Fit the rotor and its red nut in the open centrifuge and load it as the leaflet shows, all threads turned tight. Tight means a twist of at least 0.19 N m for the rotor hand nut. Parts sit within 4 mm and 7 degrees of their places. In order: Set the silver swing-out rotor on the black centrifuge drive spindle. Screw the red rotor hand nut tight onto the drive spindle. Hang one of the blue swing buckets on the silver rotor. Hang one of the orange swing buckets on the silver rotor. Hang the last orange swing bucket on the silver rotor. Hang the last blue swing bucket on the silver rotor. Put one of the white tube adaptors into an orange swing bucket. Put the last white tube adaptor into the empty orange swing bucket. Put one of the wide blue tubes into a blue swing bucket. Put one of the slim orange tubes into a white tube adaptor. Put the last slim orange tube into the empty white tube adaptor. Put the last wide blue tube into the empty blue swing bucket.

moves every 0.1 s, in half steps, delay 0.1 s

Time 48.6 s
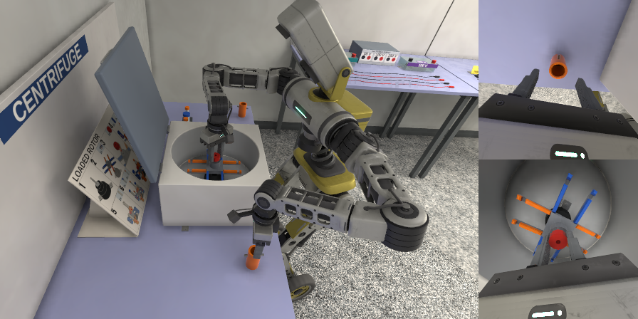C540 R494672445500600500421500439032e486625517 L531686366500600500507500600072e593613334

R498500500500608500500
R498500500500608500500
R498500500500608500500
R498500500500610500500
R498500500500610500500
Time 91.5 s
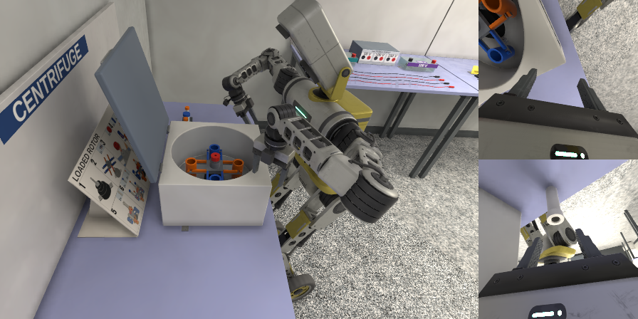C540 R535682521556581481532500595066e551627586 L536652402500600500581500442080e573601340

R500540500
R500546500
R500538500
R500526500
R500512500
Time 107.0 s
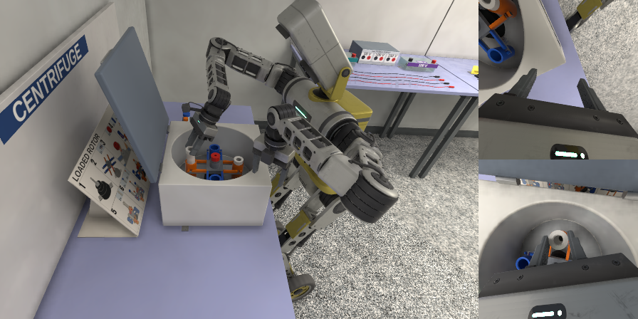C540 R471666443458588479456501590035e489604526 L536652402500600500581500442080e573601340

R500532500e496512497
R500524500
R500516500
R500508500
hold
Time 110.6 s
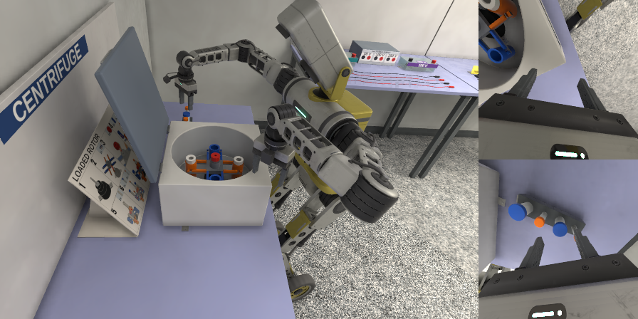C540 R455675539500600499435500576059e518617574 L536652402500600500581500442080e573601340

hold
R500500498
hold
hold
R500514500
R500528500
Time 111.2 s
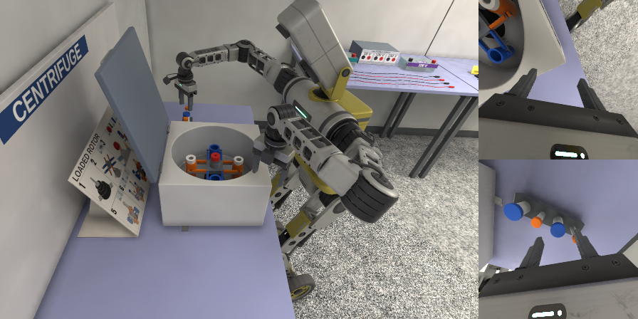C540 R455676539500600500434500575059e518617574 L536652402500600500581500442080e573601340

R502540500
R502544500
R500538500
R500526500
R500512500
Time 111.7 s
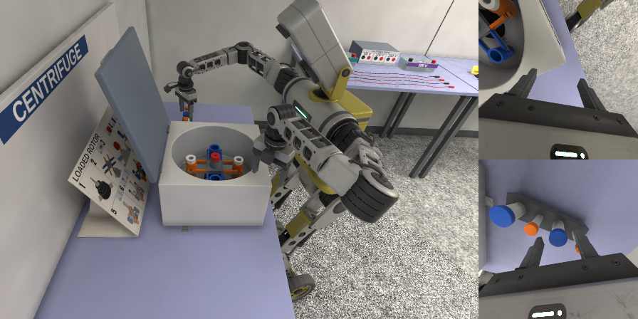C540 R455686539500600500434500575059e517619573 L536652402500600500581500442080e573601340

R500504500
hold
R500500500500500500472
hold
hold
hold
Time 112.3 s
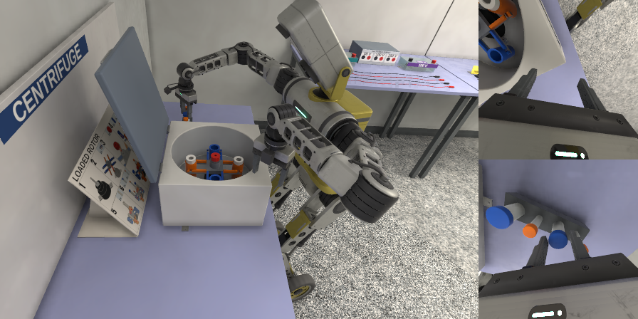C540 R455688539500600500434500575034e517619573 L536652402500600500581500442080e573601340

R500496500
R500482500500500500496
R500462500
R500434498
R501410496
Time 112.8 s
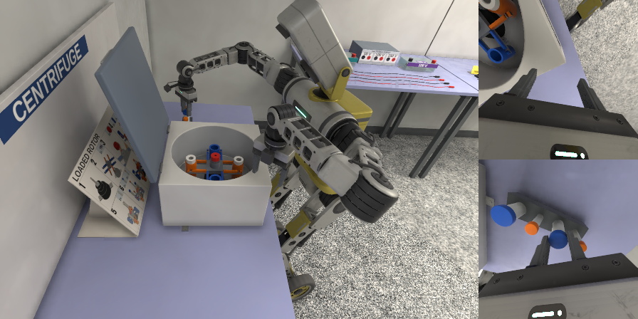C540 R455684539500600500434500575034e518618574 L536652402500600500581500442080e573601340

R503398492
R509398485e499472496
R513402474e495470493
R517406464
R525416452
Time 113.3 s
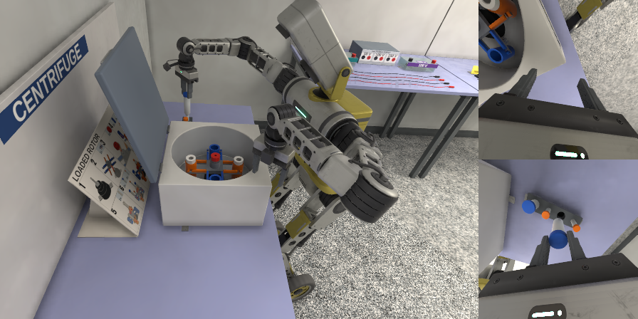C540 R457658536500600500434500575034e518613573 L536652402500600500581500442080e573601340

R531424441
R537436430
R541448422
R542462416
R545470413
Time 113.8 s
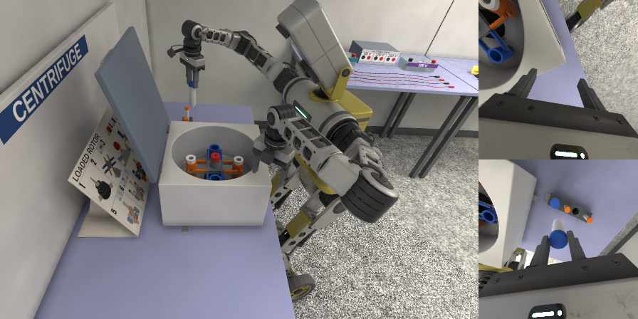C540 R467637517500600500434500575034e512604567 L536652402500600500581500442080e573601340

R547478411e478464465
R547482409
R547486409
R547492409
R547498409
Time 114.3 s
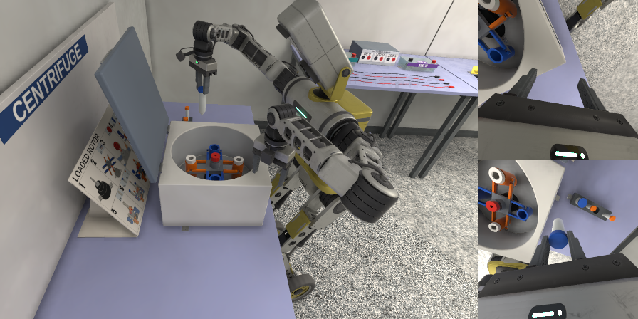C540 R478632495500600500434500575034e507597558 L536652402500600500581500442080e573601340

R545504411e476468443
R539522424e479478449
R531542441e481492460
R525560454
R519564463
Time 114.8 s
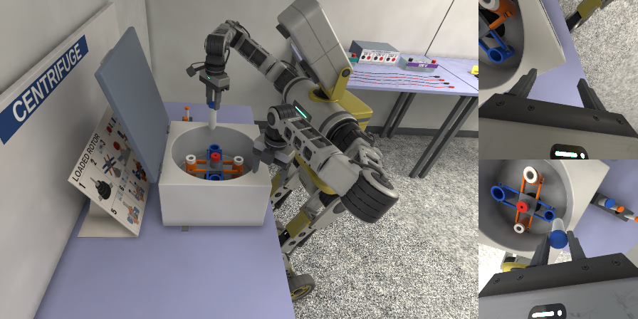C540 R489637473500600500434500575034e500591544 L536652402500600500581500442080e573601340

R513550474
R506532487
R503516496
hold
hold
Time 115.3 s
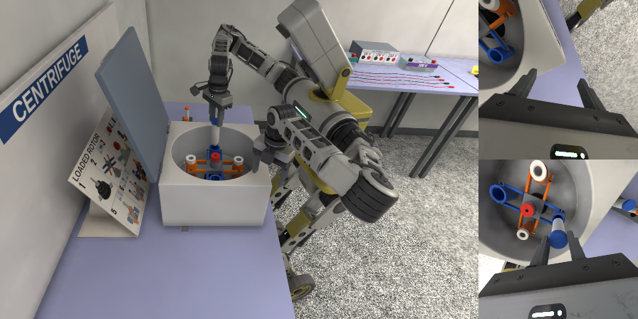C540 R493648467500600500434500575034e497594539 L536652402500600500581500442080e573601340

hold
R498508500
R498518500
R500524500
R500526500
R500530500
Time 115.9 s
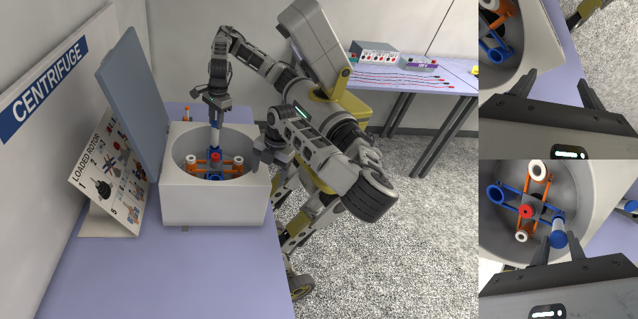C540 R492652467500600500434500575034e496596539 L536652402500600500581500442080e573601340

R500536500
R500546500
R500552500
R500550500e494512497
R500540500e497506495
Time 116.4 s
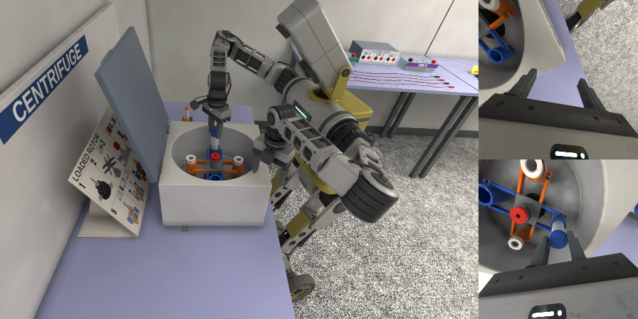C540 R492663467500600500434500575034e494600539 L536652402500600500581500442080e573601340

R500528500e496510497
R500520500
hold
R500502500
hold
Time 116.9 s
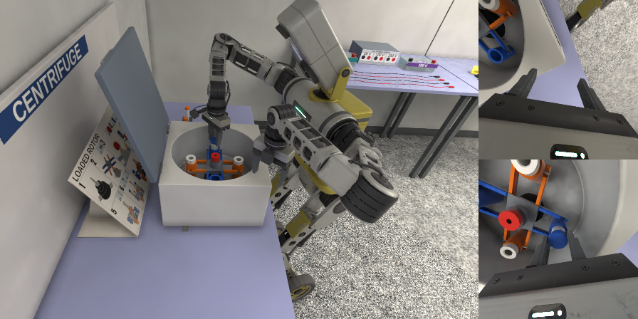C540 R492670467500600500434500575034e493602538 L536652402500600500581500442080e573601340

hold
R500500500500500500515
hold
hold
hold
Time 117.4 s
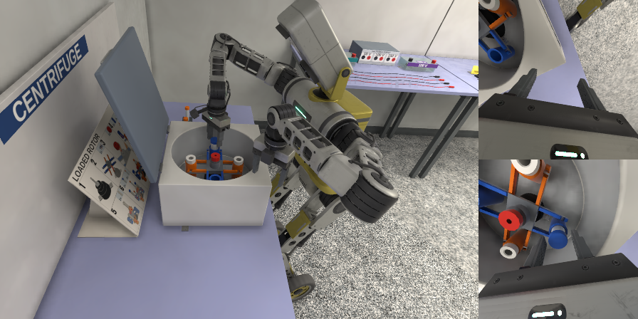C540 R492670467500600500434500575049e493602538 L536652402500600500581500442080e573601340

R500492500
R500474500
R494454511500498500500
R486436532500496500500
R475438556500494500497
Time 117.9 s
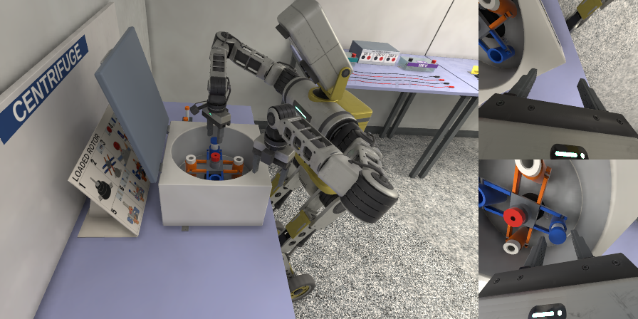C540 R492665468500600500434500575049e494600540 L536652402500600500581500442080e573601340

R465460577500492500500
R459484588502492500500
R458498594502492500500
R458508594500492500500e543526563
R458514594500492500500
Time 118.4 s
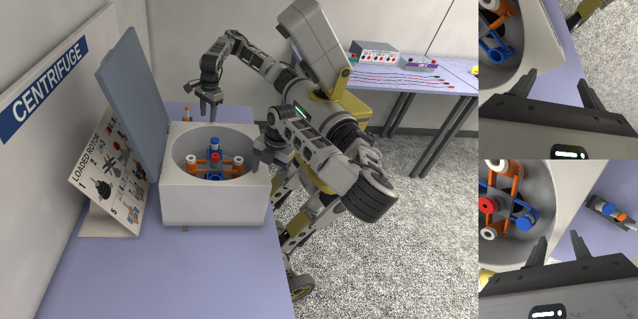C540 R483655488500600500429500570046e504603558 L536652402500600500581500442080e573601340

R457516592502492500500
R457520592502492500500
R457522592500492500500
R459522592500494500500
R459524592502494500500
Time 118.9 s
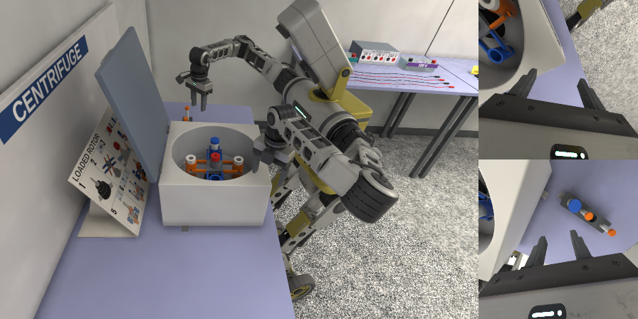C540 R470661516500600499424501565046e517613572 L536652402500600500581500442080e573601340

R459524590502492500500
R459526590500492500500
R459528590500492502500
R462532584502492502500
R464534575502492500500
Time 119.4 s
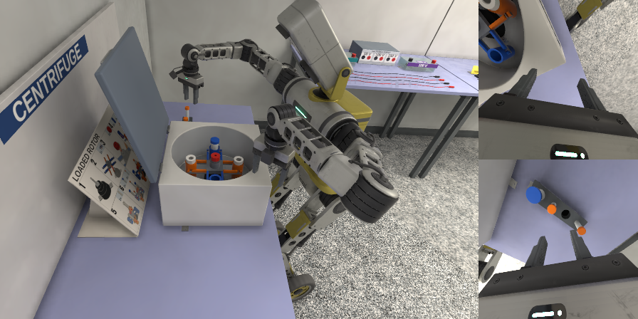C540 R460667539500600499420501560046e522617576 L536652402500600500581500442080e573601340

R473532556500494500500
R484528534
R493518515
R499508506502498500500
R500502500
